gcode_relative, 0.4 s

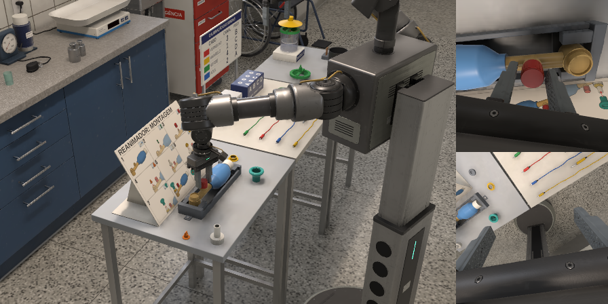R 587 -103 530, 0 0 -100, 0 -100 0, 110. L 454 409 83, 0 0 -100, -2 100 0, 39. Camera -876 1585 1265, 61 -60 -51, -70 -72 0

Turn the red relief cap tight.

T2 G91 G1 X0.1 Y-1.0 Z-0.3 A0.0 B0.0 C0.2 S23.2
